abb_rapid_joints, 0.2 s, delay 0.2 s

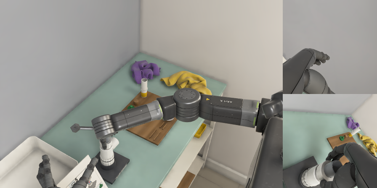R joints 83 -4 -87 45 48 -100 109, 612 -54 171, -1 0 -100, 45 -89 -1, 43, tips 15 17 124, 24 75 125, 7 76 125, -10 42 56, -22 42 51. L joints 30 38 16 120 69 -54 88, 485 281 520, 42 -89 17, -90 -43 -1, 96, tips 15 12 123, 21 -106 124, 4 -106 125, -13 -107 122, -28 -104 102. Torso joints 363. Base. Camera 139 614 1142, 32 -68 -66, -90 -44 2
T_ROB_R: MoveAbsJ [83.2,-3.6,-87.1,44.5,48.3,-100.5,108.8], vmax, fine, tool0;
T_ROB_R: g_MoveTo 43.5;
T_ROB_R: Set_thumb [14.9,17.1,124.5];
T_ROB_R: Set_index [24.0,75.3,125.2];
T_ROB_R: Set_middle [6.5,75.7,125.0];
T_ROB_R: Set_ring [-10.4,42.0,55.9];
T_ROB_R: Set_little [-21.9,42.1,51.1];
T_ROB_L: MoveAbsJ [29.9,37.9,15.8,119.9,68.7,-54.1,87.9], vmax, fine, tool0;
T_ROB_L: g_MoveTo 96.0;
T_ROB_L: Set_thumb [15.0,12.0,123.1];
T_ROB_L: Set_index [21.1,-105.6,124.2];
T_ROB_L: Set_middle [4.0,-106.2,125.3];
T_ROB_L: Set_ring [-12.6,-106.9,121.5];
T_ROB_L: Set_little [-28.1,-104.4,102.2];
Set_torso [362.9];
Set_base [0.0,0.0,0.0];

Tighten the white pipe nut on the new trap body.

T_ROB_R: MoveAbsJ [83.1,-4.3,-86.8,43.2,48.4,-101.2,109.9], vmax, fine, tool0;
T_ROB_R: g_MoveTo 28.8;
T_ROB_R: Set_thumb [16.6,32.0,122.3];
T_ROB_R: Set_index [23.0,67.7,124.1];
T_ROB_R: Set_middle [6.4,68.1,123.1];
T_ROB_R: Set_ring [-10.6,42.2,55.8];
T_ROB_R: Set_little [-21.4,41.7,51.6];
